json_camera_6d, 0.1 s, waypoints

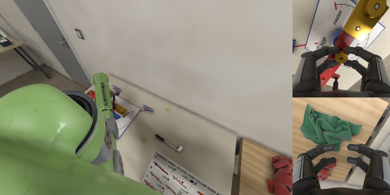R 654 587 380, 0 61 79, -98 -17 13, 28, tips 18 -22 130, 18 22 130, -18 22 130, -18 -22 130. L -271 49 830, 0 61 79, -5 79 -61, 13, tips 19 16 131, 18 -13 131, -18 -12 130, -18 13 130. Base. Camera 854, 0 -61 -79
{"right": {"position": [0.654, 0.587, 0.380], "rotation": [-0.213, 0.777, -0.593, -0.977, -0.169, 0.130], "gripper": 0.028, "thumb": [0.018, -0.022, 0.130], "index": [0.018, 0.022, 0.130], "middle": [-0.018, 0.022, 0.130], "ring": [-0.018, -0.022, 0.130]}, "left": {"position": [-0.271, 0.049, 0.830], "rotation": [0.999, 0.038, -0.031, -0.049, 0.792, -0.608], "gripper": 0.013, "thumb": [0.019, 0.016, 0.131], "index": [0.018, -0.013, 0.131], "middle": [-0.018, -0.012, 0.130], "ring": [-0.018, 0.013, 0.130]}, "base": [0.000, 0.000, 0.000]}

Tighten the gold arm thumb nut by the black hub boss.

{"right": {"position": [0.654, 0.587, 0.380], "rotation": [-0.205, 0.776, -0.596, -0.979, -0.165, 0.122], "gripper": 0.029, "thumb": [0.018, -0.022, 0.130], "index": [0.018, 0.023, 0.131], "middle": [-0.018, 0.022, 0.131], "ring": [-0.018, -0.022, 0.131]}, "left": {"position": [-0.270, 0.050, 0.829], "rotation": [0.999, 0.038, -0.031, -0.049, 0.792, -0.608], "gripper": 0.004, "thumb": [0.019, 0.011, 0.131], "index": [0.018, -0.008, 0.130], "middle": [-0.018, -0.008, 0.129], "ring": [-0.018, 0.009, 0.130]}, "base": [0.000, 0.000, 0.000]}
